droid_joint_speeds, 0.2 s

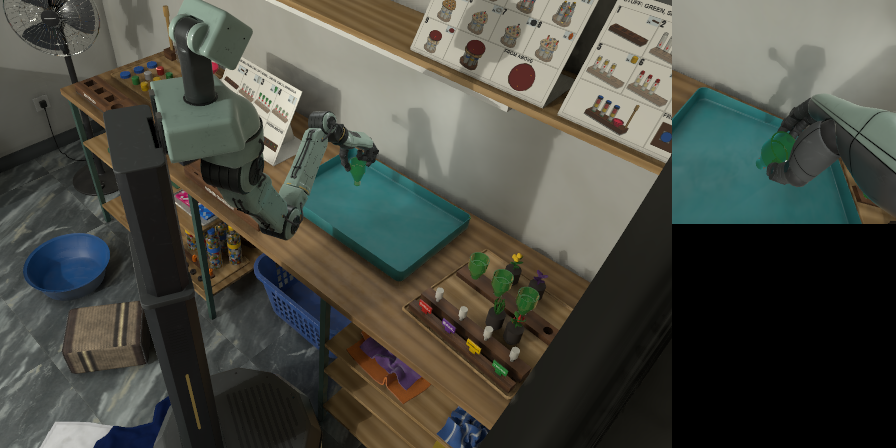R joints -47 26 96 -27 -87 33, 582 419 163, 11 1 -99, 99 11 11, 51, tips 21 20 149, 31 90 150, 8 90 150, -13 51 67. Torso joints 663. Base. Camera -116 -1086 1400, 28 68 -68, 93 -36 3

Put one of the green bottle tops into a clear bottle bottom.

[-0.43, 0.06, -0.07, -0.16, -0.14, 0.27, 0.69, 0.000, 0.000, 0.000, 0.000, 0.000, 0.000, 0.000, 0.000, 0.000, 0.000, 0.000, 0.000, 0.000, 0.000, 0.000, 0.00]
